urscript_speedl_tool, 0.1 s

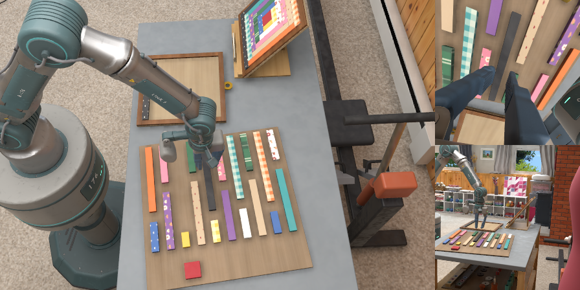R -86 1076 533, -7 100 -1, -99 -7 -15, 25. Base. Camera 1163, -3 88 48, 100 4 0

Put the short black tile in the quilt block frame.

speedl(in_tool([0.000, -0.002, 0.004, 0.00, 0.00, 0.00]), a=5)
rq_move(184)
set_base([0.000, 0.000, 0.00])
